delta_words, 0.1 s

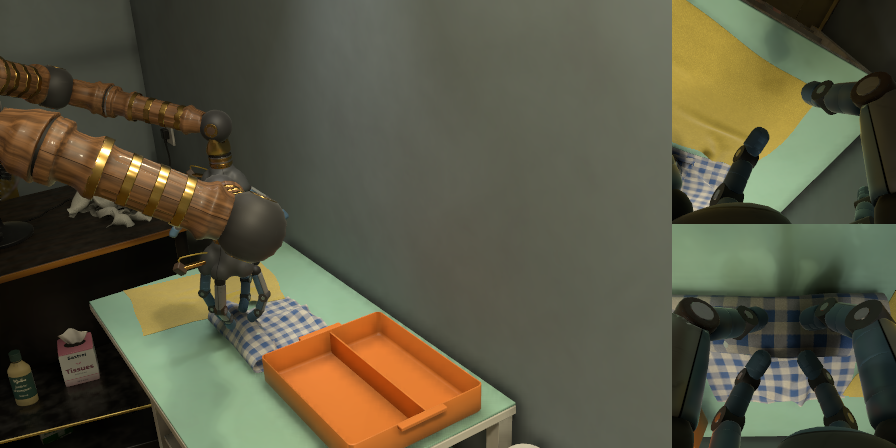R -278 831 1461, 0 100 0, 26 0 96, 49, tips 0 -35 179, 34 0 179, 1 34 178, -33 0 178. L -335 792 1832, 0 100 -1, -24 1 97, 53, tips 0 37 179, 146 0 157, 0 -36 179, -146 0 157. Base. Camera 900, -3 40 92, 100 7 0

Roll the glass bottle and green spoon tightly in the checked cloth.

R right 27 down 7 away 15 tipaway 0 open 1t500500500i500500500m500501501r498500501 L right 0 close 1t500499500i500500500m500500500r500500500 B500500500
